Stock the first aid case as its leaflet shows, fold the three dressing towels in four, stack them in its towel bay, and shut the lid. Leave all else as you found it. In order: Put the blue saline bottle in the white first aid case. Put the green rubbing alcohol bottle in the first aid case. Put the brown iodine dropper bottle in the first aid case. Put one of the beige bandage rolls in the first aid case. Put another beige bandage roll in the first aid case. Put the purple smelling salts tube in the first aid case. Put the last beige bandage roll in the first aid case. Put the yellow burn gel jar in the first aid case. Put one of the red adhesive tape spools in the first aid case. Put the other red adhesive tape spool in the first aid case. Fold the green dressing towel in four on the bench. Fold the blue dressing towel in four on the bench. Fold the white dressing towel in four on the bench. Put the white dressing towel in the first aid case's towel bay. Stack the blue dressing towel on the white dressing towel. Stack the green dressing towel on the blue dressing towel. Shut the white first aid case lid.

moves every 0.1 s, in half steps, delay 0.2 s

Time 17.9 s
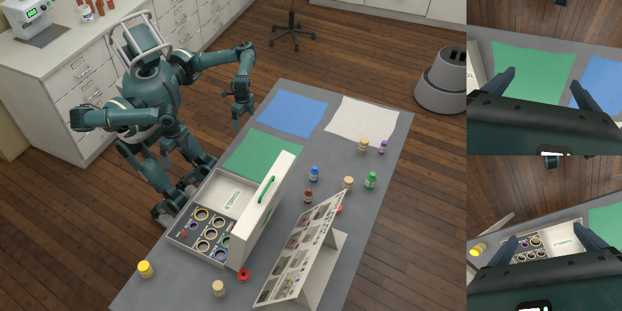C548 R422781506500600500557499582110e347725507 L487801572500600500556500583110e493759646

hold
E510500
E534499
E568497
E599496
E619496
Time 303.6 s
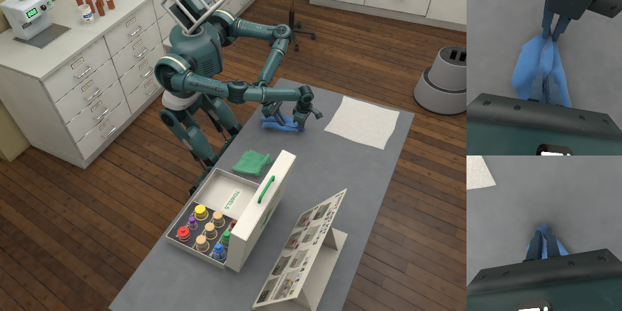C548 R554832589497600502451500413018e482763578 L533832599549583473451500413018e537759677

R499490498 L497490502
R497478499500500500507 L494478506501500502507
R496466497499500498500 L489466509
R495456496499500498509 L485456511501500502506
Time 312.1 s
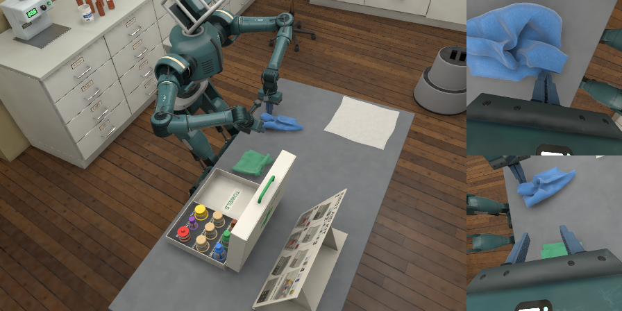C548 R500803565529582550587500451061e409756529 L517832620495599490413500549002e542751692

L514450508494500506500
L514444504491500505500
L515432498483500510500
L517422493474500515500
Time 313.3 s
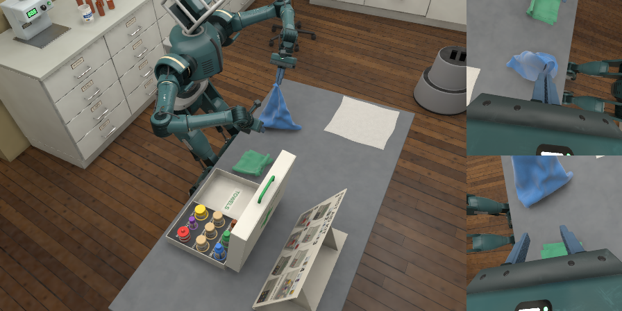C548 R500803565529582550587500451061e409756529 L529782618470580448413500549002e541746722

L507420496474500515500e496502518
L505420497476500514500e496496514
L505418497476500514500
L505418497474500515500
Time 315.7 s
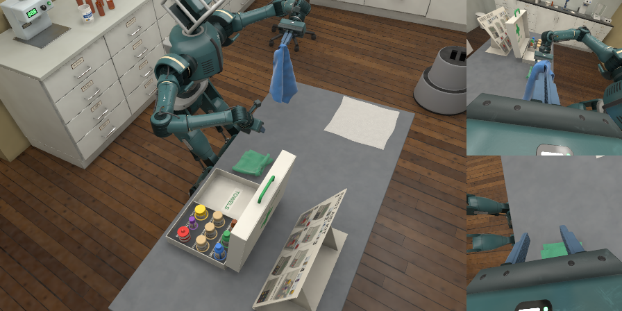C548 R500803565529582550587500451061e409756529 L532737616455537419413500549002e540748726

hold
hold
hold
hold
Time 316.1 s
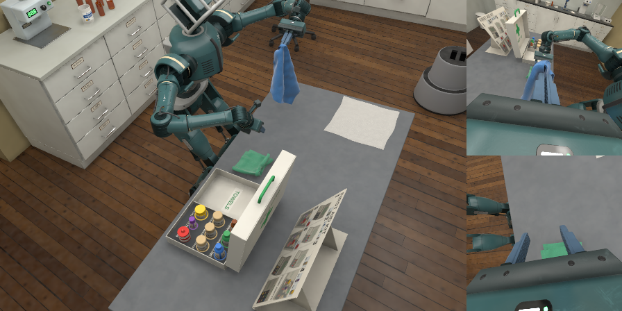C548 R500803565529582550587500451061e409756529 L532737616455537419413500549002e540748726

hold
hold
hold
hold
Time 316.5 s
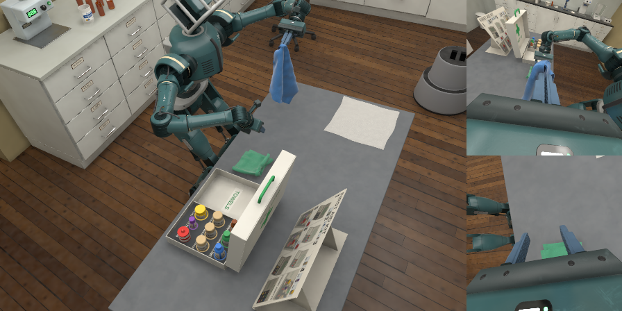C548 R500803565529582550587500451061e409756529 L532738616455537419413500549002e540748726

hold
hold
hold
hold
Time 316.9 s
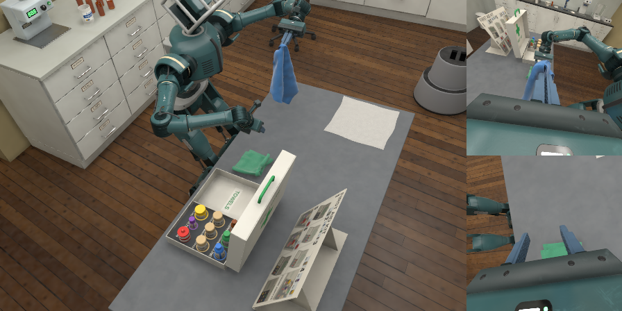C548 R500803565529582550587500451061e409756529 L532738616455537419413500549002e540748726

hold
hold
hold
hold
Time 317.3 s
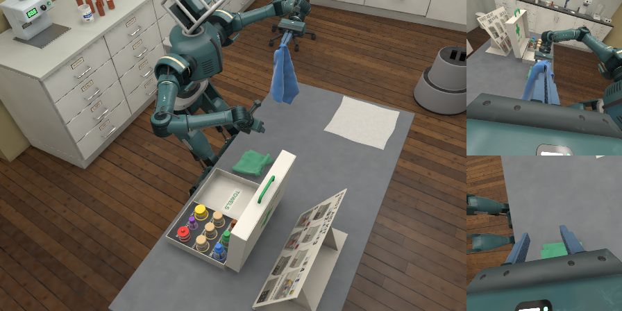C548 R500803565529582550587500451061e409756529 L532738616455537419413500549002e540748726

hold
hold
hold
hold
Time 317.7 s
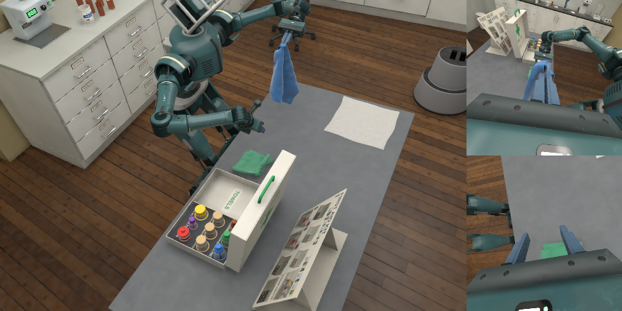C548 R500803565529582550587500451061e409756529 L532738616455537419413500549002e540748726

hold
hold
hold
hold
hold
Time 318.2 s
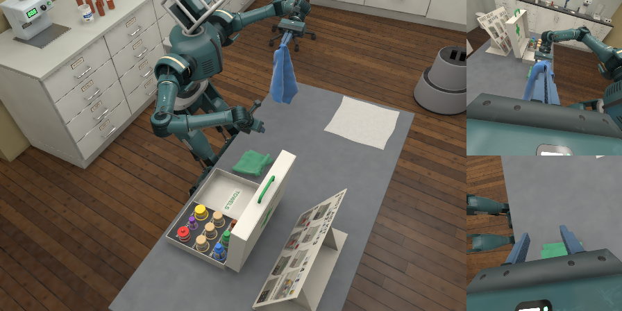C548 R500803565529582550587500451061e409756529 L532738616455537419413500549002e540748726

R502498503505498497500 L500496500
R503494510512498493497 L500492500
R503492514519500489500 L500488500
R504490516526500485500 L500486500
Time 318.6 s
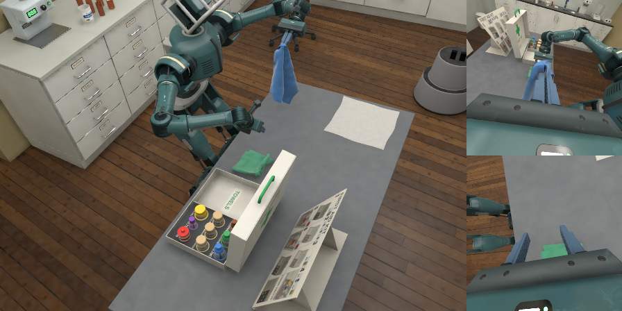C548 R501802566530579554587500451058e409757529 L532737616455537419413500549002e540748726

R505488518528500484500 L499486498
R508486518528500484500 L499486498
R508486518530500483500 L500484500
R505486518529500482500 L501482502
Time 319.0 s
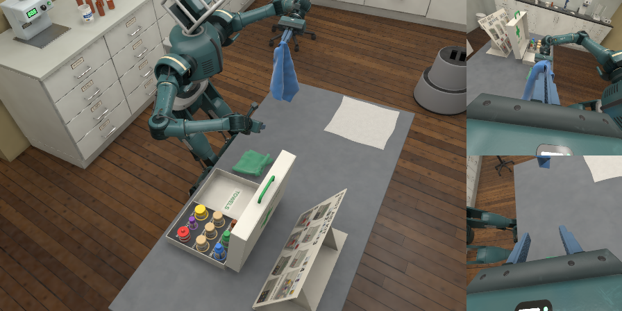C548 R502800569537565567587500451058e406760529 L532734615454537419413500549002e540747725

R504486516529502482500 L500482500
R505486518530500483497 L500484500
R505486518528500484500 L500484500e497486499
R505486518528500484500e497516502 L500484500
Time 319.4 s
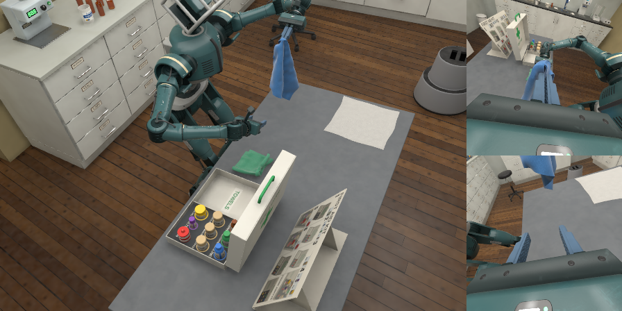C548 R503796574545540580587500451055e403766530 L532730615455537419413500549002e540745724

R504484516530500483500e501516502 L498482501
R504486516530500483500 L500484500
R504486516529500482500 L500484500
R503484514527500483497 L500482500
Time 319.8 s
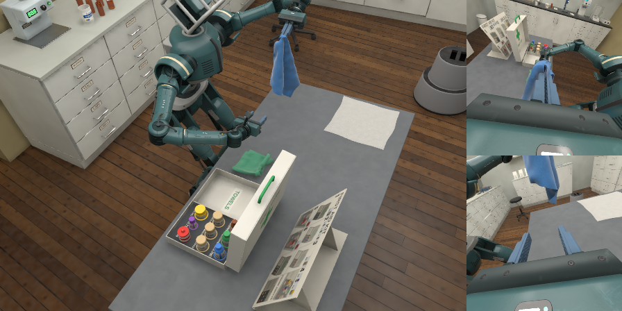C548 R504793577548518586587500451055e403768530 L532726616454537419413500549002e540742724

R503484514530500483500 L500482500
R503486514530500483500 L500484500
R503486514528500484500 L500484500
R502486512528500484500 L500484500
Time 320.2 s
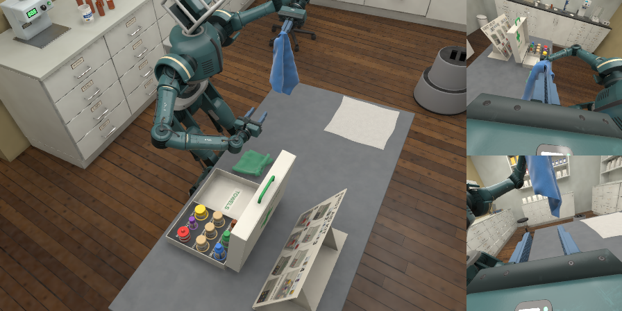C548 R505789581549489587587500451052e405776532 L532722616455537419413500549002e540740722

R502486512527500483500 L500484500
R501486511526500485500 L500486500
R500490509523500487500 L500488500
R501492506516500491500 L500490500
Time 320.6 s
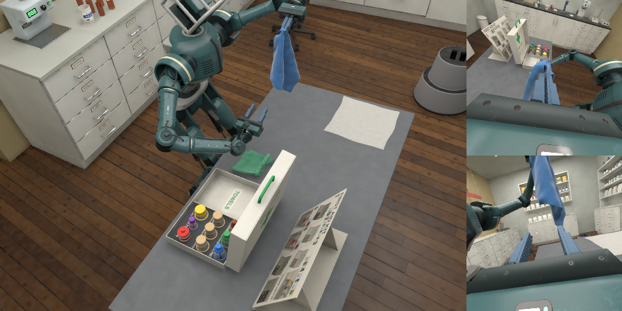C548 R506786583547469583587500451052e407782533 L532719615455537419413500549002e539739721

R502496503509500495500
hold
hold
hold
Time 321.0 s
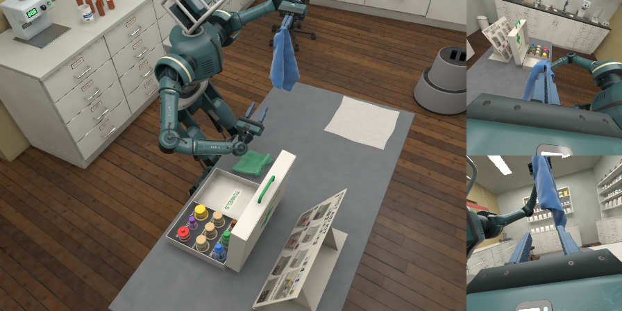C548 R506785584545457579587500451052e409787535 L532718615455537419413500549002e539738721

hold
hold
R504496511503500498496
R512490525507500496490
R521486537510500494500e527516508
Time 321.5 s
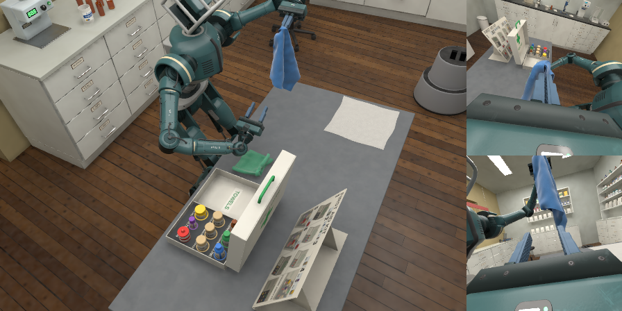C548 R506785585545457579587500451052e409787535 L532718615455537419413500549002e539738721

R526484545512500493494
R528482551514500492500
R528480551516500491500
R525480545516500491500
